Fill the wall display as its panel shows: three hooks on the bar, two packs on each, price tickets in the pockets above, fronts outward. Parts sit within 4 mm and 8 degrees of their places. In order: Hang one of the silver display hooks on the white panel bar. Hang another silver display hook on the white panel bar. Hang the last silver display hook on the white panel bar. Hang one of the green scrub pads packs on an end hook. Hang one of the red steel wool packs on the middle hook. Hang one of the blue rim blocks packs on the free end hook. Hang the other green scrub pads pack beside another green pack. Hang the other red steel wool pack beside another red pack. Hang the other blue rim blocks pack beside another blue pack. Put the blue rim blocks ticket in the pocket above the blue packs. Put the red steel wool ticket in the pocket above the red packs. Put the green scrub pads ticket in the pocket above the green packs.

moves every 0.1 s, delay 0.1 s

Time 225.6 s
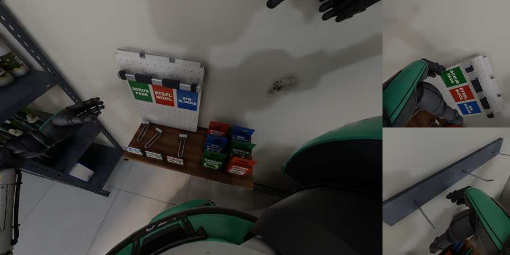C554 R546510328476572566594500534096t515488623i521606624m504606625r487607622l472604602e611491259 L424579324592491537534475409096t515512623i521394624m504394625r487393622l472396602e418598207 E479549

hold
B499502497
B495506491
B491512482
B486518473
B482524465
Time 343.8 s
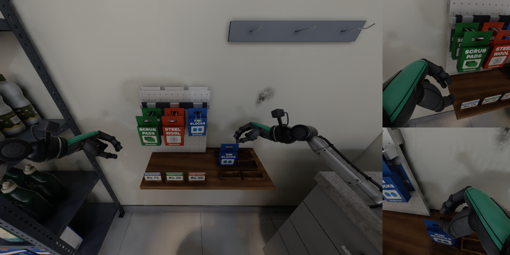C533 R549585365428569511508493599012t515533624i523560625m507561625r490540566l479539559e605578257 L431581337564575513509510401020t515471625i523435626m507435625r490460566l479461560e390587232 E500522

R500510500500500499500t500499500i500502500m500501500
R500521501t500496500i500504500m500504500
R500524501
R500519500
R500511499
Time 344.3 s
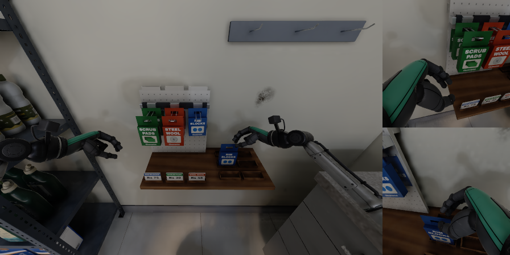C533 R549592366429570511508493599018t515530624i523564625m507564625r490540566l479539559e604580256 L431581337564575513509510401020t515471625i523435626m507435625r490460566l479461560e390587232 E500522

hold
R500500500
hold
Rt500503500i500498500m500497500
Rt500505500i500496500m500495500
Rt500505500i500496500
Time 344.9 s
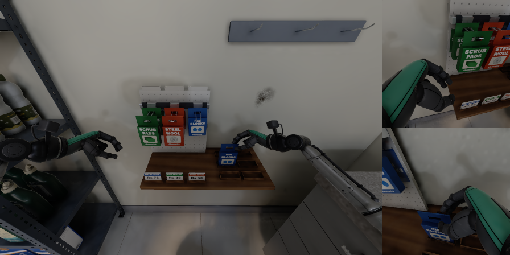C533 R549595366429570511508493599017t515531624i523563625m507563625r490540566l479539559e604581256 L431581337564575513509510401020t515471625i523435626m507435625r490460566l479461560e390587232 E500522

Rt500504500i500495500m500495500
Rt500504500i500495500m500495500
Rt500504500i500495500m500495500
Rt500504500i500495500m500495500
Rt500504500i500495500m500495500
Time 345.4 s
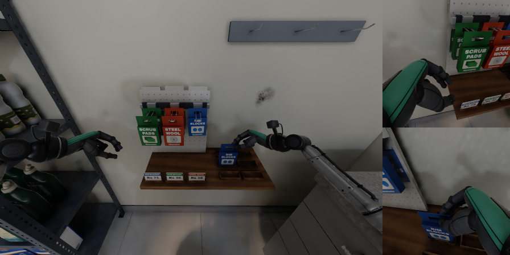C533 R549595366429570511508493599003t515537624i523556625m507555625r490540566l479539559e604581256 L431581337564575513509510401020t515471625i523435626m507435625r490460566l479461560e390587232 E500522

R500497500t500504500i500495500
R500487500t500505498i500498499m499497498
R500474500t502514494i498495497m499494496r500500498l500500498
R500461500t503523490i497491495m499490494r500500497
R501453499t503523489i497489495l501500497
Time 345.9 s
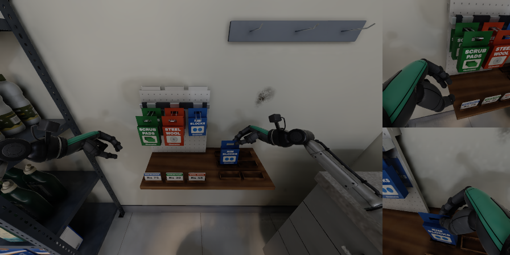C533 R549588366429570511508493599000t515540624i523553625m507552625r490540565l479539558e604579256 L431581337564575513509510401020t515471625i523435626m507435625r490460566l479461560e390587232 E500522

R500448499t503522490r500500497
R500448499m498490495r500500497l501501498
R498448498500499501500l500500498
R496451494r500500497l500500498
R487461482
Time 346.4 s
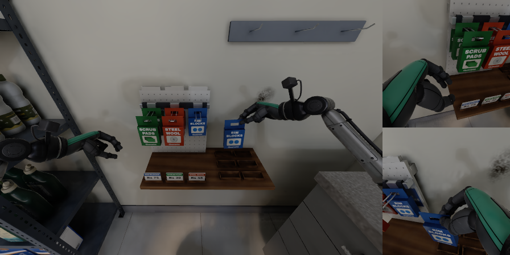C533 R548558364429569510507493599000t515541623i522553625m507552625r490540560l479540554e606569264 L431581337564575513509510401020t515471625i523435626m507435625r490460566l479461560e390587232 E500522

R478474470r500501497l500501498
R472488462
R469498461
R463504468t502521491r500501499l500501498e503503493
R457507478
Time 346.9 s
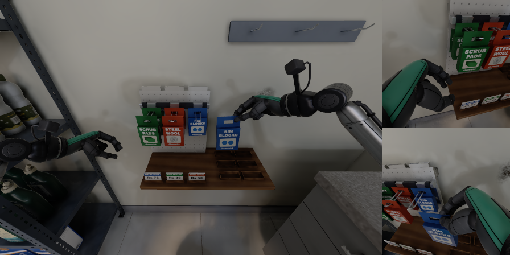C533 R535552348429569511508492599000t515541623i522553625m507552625r490541557l478541552e609569261 L431581337564575513509510401020t515471625i523435626m507435625r490460566l479461560e390587233 E500522

R456508493
R458508505r500501499
R466505513500499501500
R476503514
R488502509
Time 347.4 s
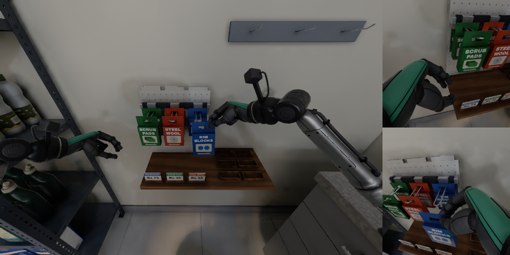C533 R514556348428569510506493600000t515541624i522553625m507552625r490542556l478542551e601573268 L431581337564575513509510401020t515471625i523435626m507435625r490460566l479461560e390587232 E500522

R497500503500500500500
hold
R500499499
R500500500
R500500504502499502500
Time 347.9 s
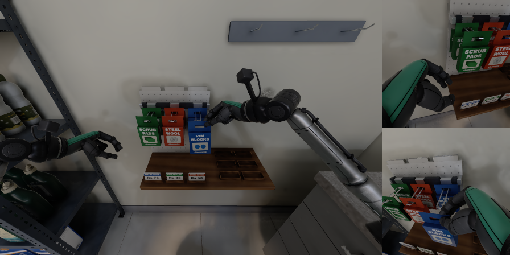C533 R512556349428569510506493600000t515541624i522553625m507552625r490542556l478542551e598573271 L431581337564575513509510401020t515471625i523435626m507435625r490460566l479461560e390587232 E500522

R500500509504498504500
R501499512504498505500
R501499513503499504500
R500500514
R500501515500500501500
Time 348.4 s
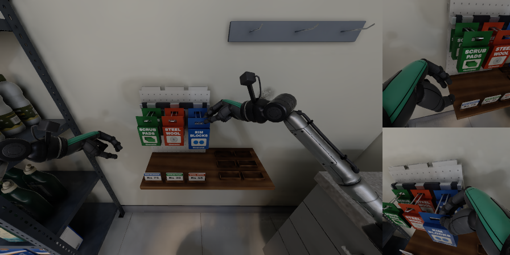C533 R512556355424564511504488599000t515541624i522553625m507552625r490542556l478542551e596575270 L431581337564575513509510401020t515471625i523435626m507435625r490460566l479461560e390587232 E500522

R500503514
R500505511
R500504506501500500500
hold
hold
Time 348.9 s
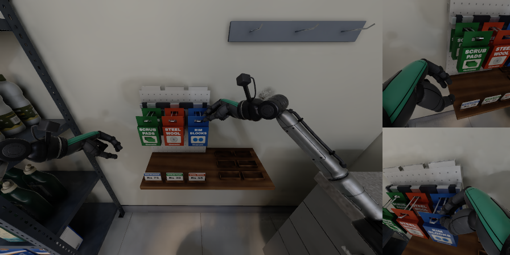C533 R512558361424563511504488599000t515541624i522553625m507552625r490542556l478542551e594575273 L431581337564575513509510401020t515471625i523435626m507435625r490460566l479461560e390587232 E500522

hold
hold
Rt501516494i499492497m499492496
Rt500506498i500497499m499497499
Rt500499500i500501500m500501500
Rt500499500m500501500
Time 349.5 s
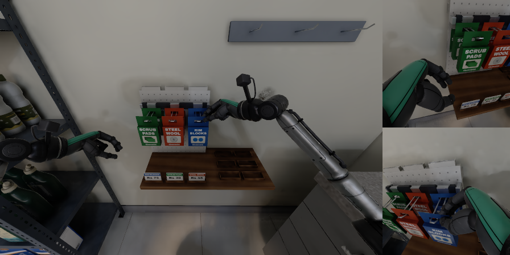C533 R512558361424563511504488599000t515540624i523553625m507552625r490542556l478542551e594575273 L431581337564575513509510401020t515471625i523435626m507435625r490460566l479461560e390587232 E500522

Rt500499500i499502500m500502500
Rt500498500i500502500m500502500
Rt500495500i500505500m500507500r500499501l500499501
Ri501505500r500497503
Rr500498506l500499504
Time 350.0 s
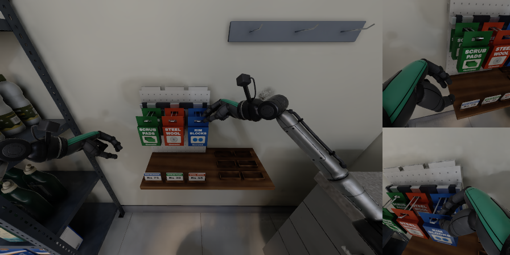C533 R512558361423563511504488599008t515535624i523558625m507558625r490542557l478541551e594575273 L431581337564575513509510401020t515471625i523435626m507435625r490460566l479461560e390587232 E500522

hold
R501498500l501499506 L501501500
R504488500r500500502 L511506500
R510478499r500500502l501499504 L522513500
R522475499r500500502 L531519500
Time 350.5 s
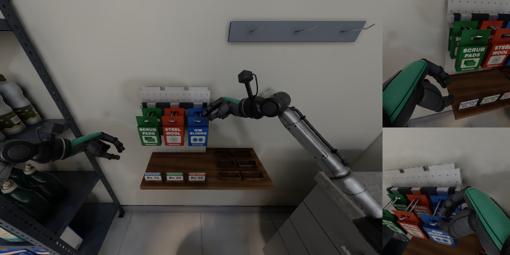C533 R513554361423563511504488599012t515533624i523560625m507561625r490540563l479539558e594574273 L435583337564575513509510401020t515471625i523435626m507435625r490460566l479461560e391588232 E500522

R533479497r500500502 L537523500
R540488489500502498500r500500502 L540524500
R541498479500504497500 L538525501
R539505472501505496500 L528529504500500499500
R536508470501505496500e533493459 L517533507
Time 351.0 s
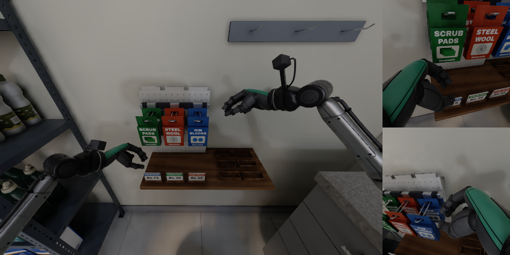C533 R532548355426565515508487599012t515533624i523560625m507561625r490540566l479539559e603570267 L454595338565575513508510401020t515471625i523435626m507435625r490460566l479461560e397594233 E500522

R529508474501505496500 L508531508
R521507481500504497500 L502524507
R511504490 L499514504
hold
R500500499
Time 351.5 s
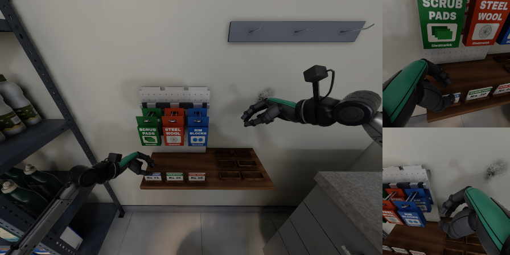C533 R544551345430569521514485598012t515533624i523560625m507561625r490540566l479539559e616566250 L457608341565575513508510401020t515471625i523435626m507435625r490460566l479461560e402597232 E500522

hold
L500499500
L500501500
R500500500500500499500 L500509501500500501500
L499518501
L499520500
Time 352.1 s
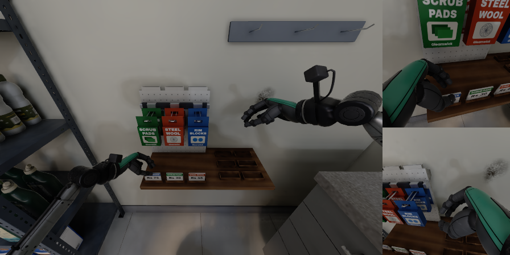C533 R544552345431569520514485598012t515533624i523560625m507561625r490540566l479539559e616566250 L457609341565575513509510401020t515471625i523435626m507435625r490460566l479461560e402598232 E500522

L500518500
L501510500
hold
hold
hold
Lt500494500i500506500m500505500
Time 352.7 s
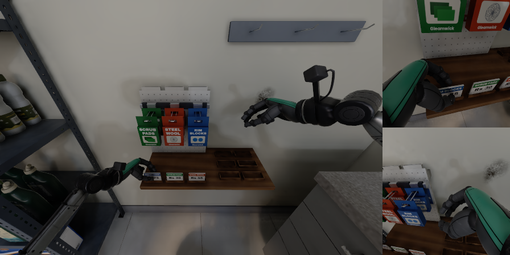C533 R544552345431569520514485598012t515533624i523560625m507561625r490540566l479539559e616566250 L457617341564575513509510401020t515471625i523435626m507435625r490460566l479461560e403599231 E500522

hold
Lt500494500i500506500m500506500
Lt500495500i500506500m500506500
Lt500495500i500506500m500506500
Lt500495500i500507500m500506500
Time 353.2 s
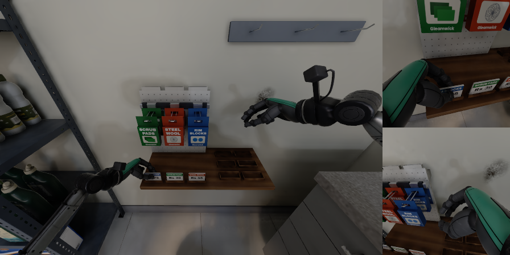C533 R544552345431569520514485598012t515533624i523560625m507561625r490540566l479539559e616566250 L457617341564575513509510401004t515463625i524444626m507443626r490460566l479461560e403599231 E500522

Lt500497499i500504499m500503499
Lt500493497i499504498r500500499l500500499
Lt501488495i498505497m499504497r500500497l501500497
Lt502482493i499504497m499505497
L500494500r500500497l501499497
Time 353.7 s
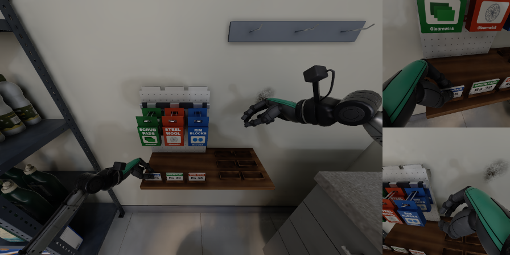C533 R544552345431569520514485598012t515533624i523560625m507561625r490540566l479539559e616566250 L457616341564575513509510401000t515462625i523449626m506447625r490460564l479461558e403599231 E500522

L500481499t502484495i499505497r500500497l501499497
L504467498501500501500t502486495i498507497r500500497
L510456496m500506497r500500497l500500498
L515450495502500500500
L516448495r500500497l500500498
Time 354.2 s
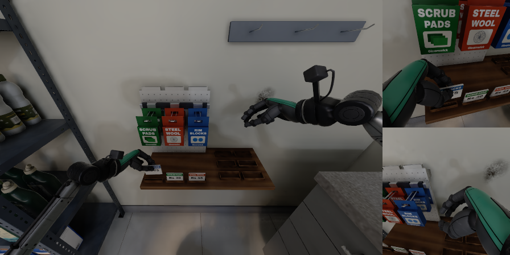C533 R544552345431569520514485598012t515533624i523560625m507561625r490540566l479539559e616566250 L461598340564575515509512401000t515460624i524446626m507446625r491460560l479460554e402597235 E500522

L517448495501501500500
L518449496501501500500
L520449498502500500500t501487495r499499499l500499499
L522449500502500500500
L523450501502500499500
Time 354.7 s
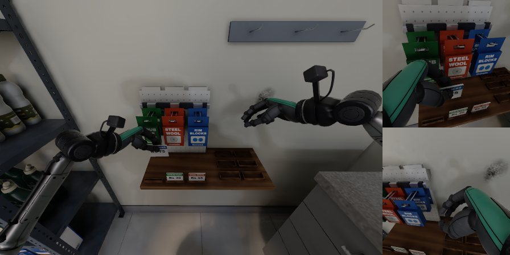C533 R544552345431569520514485598012t515533624i523560625m507561625r490540566l479539559e616566250 L470573338564575517509515401000t515460624i524446626m507446625r490460557l479460552e403594247 E500522

L523451502502500499500r500498499l500499499
L523450502502500500500
L523450502502500500500
L523450502502500500500
L524451504503500500500
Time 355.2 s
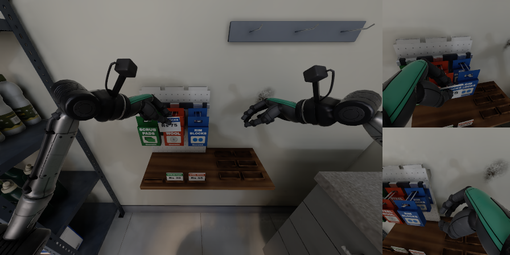C533 R544552345431569520514485598012t515533624i523560625m507561625r490540566l479539559e616566250 L482547340564574519509518402000t515460624i524446626m507446625r490458556l478458551e411584269 E500522

L525454510
L525458520502500499500
L524466531503500499500
L522475540503500499500
L520485546503500499500
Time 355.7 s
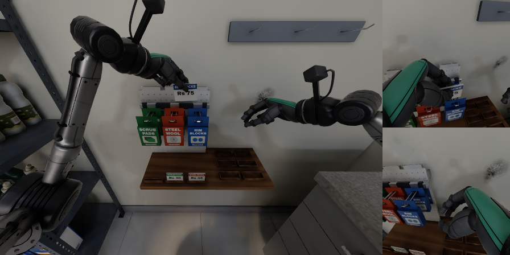C533 R544552345431569520514485598012t515533624i523560625m507561625r490540566l479539559e616566250 L497524353564573522508522403000t515460624i524446626m507446625r490458556l478458551e426563289 E500522

L518492550e516477511
L516497552502500499500e510473510
L514499552e506469508
L510501547503499499500e504470506
L504503538e505478504
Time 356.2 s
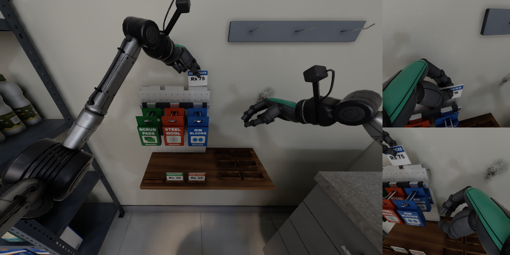C533 R544552345431569520514485598012t515533624i523560625m507561625r490540566l479539559e616566250 L505522377564573523507524403000t515460624i524446626m507446625r490458556l478458551e432551294 E500522

L499504525
L498503511
hold
hold
hold
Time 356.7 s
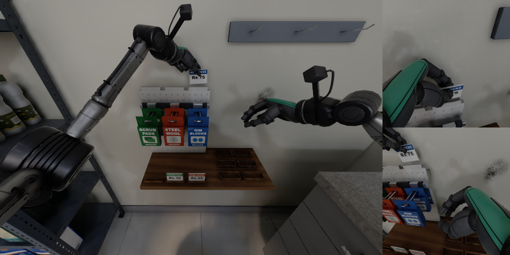C533 R544552345431569520514485598012t515533624i523560625m507561625r490540566l479539559e616566250 L506523386565572525508526404000t515460624i524446626m507446625r490458556l478458551e434545295 E500522

Rt500494500i500506500m500506500 L500504501500499502500
Rt500488500i500512500m500511500 L501507502500499504500
Rt500484500i500516500m500516500 L501508502500500504500
Rt500482500i500517500m500517500 L500508501
Ri500513500m499513500 L500508500501499500500
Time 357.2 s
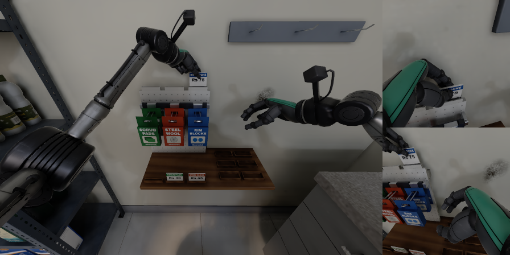C533 R544552345431569520514485598045t515517624i523577625m507578625r490540566l479539559e616566250 L506526387561575525507526404000t515460624i524446626m507446625r490458556l478458551e434545295 E500522

L500507500501497500500
Rm500502500 L500505501501494500500
L500504502502491499500
L500505501504491499500
L500504500505493500500
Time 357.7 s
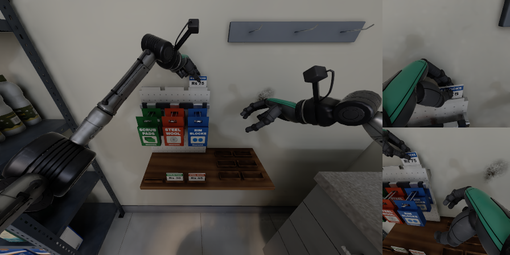C533 R544552345431569520514485598060t515510624i523585625m507584625r490540566l479539559e616566250 L506530388558573535519530406000t515460624i524446626m507446625r490458556l478458551e434549294 E500522

L500501500503496500500
hold
hold
Lt501491497i499507498m499505498r500499499
Lt500497499i500502499m500502499r500499500
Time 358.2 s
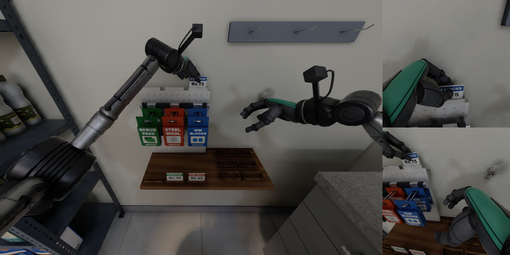C533 R544552345431569520514485598060t515510624i523585625m507584625r490540566l479539559e616566250 L506530388557572539522532408000t515460624i524446626m507445625r490458556l478458551e433550294 E500522

Lt500501500i500499500m500499500r500501500
Lt500501500r500501500
Lt500502500i499498500m500498500
L500500500t500502500i499498500m500498500
Lt500504500i500496500m500496500
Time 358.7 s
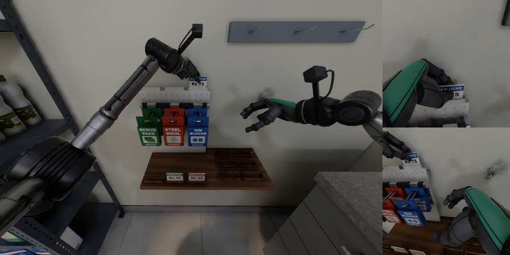C533 R544552345431569520514485598060t515510624i523585625m507584625r490540566l479539559e616566250 L506530388557572539522532408004t515462624i524443626m507443626r490458556l478458551e434550294 E500522

Li500496500r500500502l500501501
Li500497499r500501504
Ll501502505
L500498499r500501506l501501504
L498488497t500501500
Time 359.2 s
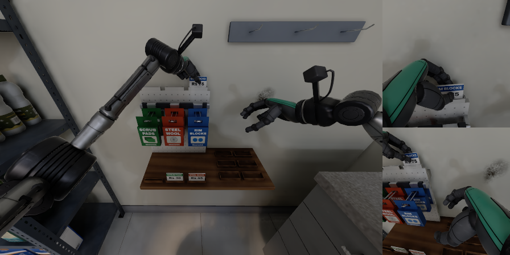C533 R544552345431569520514485598060t515510624i523585625m507584625r490540566l479539559e616566250 L506530388557572539522532408011t515466624i523439625m507439626r490459560l479460554e434550294 E500522

L495479491i500501500r500500504l500500503
L492481476m499500499l500500503
L491489462499501501500r500500502l500500502
L495501453498502502500l500500502e478511494
L499511449496502502500e479513493
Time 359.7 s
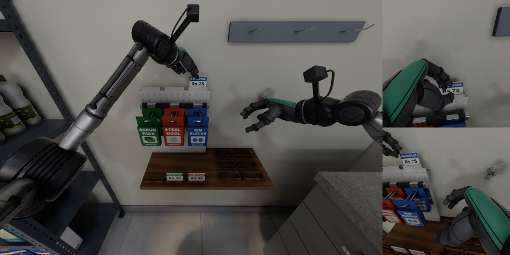C533 R544552345431569520514485598060t515510624i523585625m507584625r490540566l479539559e616566250 L502523376557573538521532408012t515467624i523440625m506439625r490460566l479461558e429550293 E500522

L502517449495502503500e483514492
L503518449495503503500e486514492
L503522451495503503500e487514492
L502529455495503504500
L502537463494503504500
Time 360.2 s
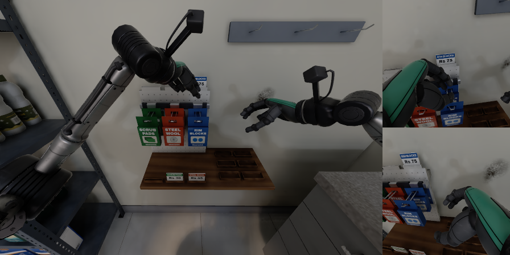C533 R544552345431569520514485598060t515510624i523585625m507584625r490540566l479539559e616566250 L503533349555578531517526405012t515467624i523440625m506439625r490460566l478461559e420558289 E500522

L502544471494503504500
L502550482494503504500
L502553491495503504500
L502555497495503504500e489519485
L502555500495503503500e490517485
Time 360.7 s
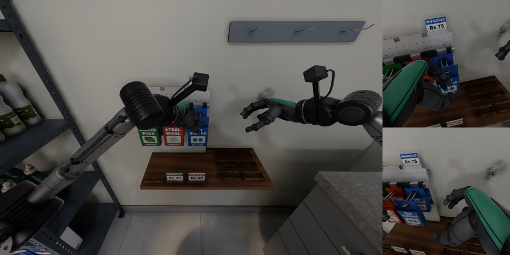C533 R544552345431569520514485598060t515510624i523585625m507584625r490540566l479539559e616566250 L504558337551584521510518402012t515467624i523440625m506439625r490460566l478461559e414570282 E500522

L501553501496502503500e492517485
L501552502497502502500e494517485
L500550503498501501500e495516485
L500548504498501501500e497515485
L500546506499500501500e498513486
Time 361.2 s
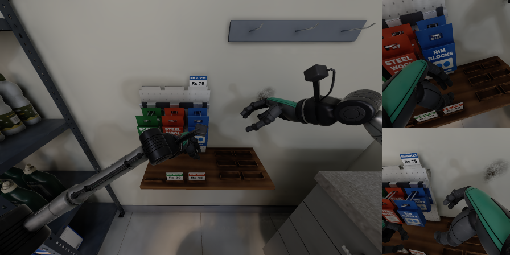C533 R544551345431569520514485598060t515510624i523585625m507584625r490540566l479539559e616566250 L505586338548587514506512401012t515467624i523440625m506439625r490460566l478461559e410579274 E500522

L500544506e499512488
L500539505
L499531504
L500517502
L500506500
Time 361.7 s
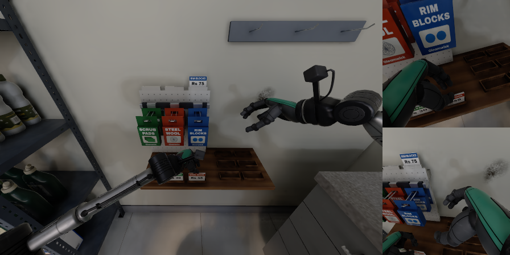C533 R544552345431569520514485598060t515510624i523585625m507584625r490540566l479539559e616566250 L505607341547587513506512401012t515467624i523440625m506439625r490460566l478461559e410585267 E500522

hold
hold
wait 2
L500508500500501500500t500504500i500496500m500496500
L501517499
L501520499
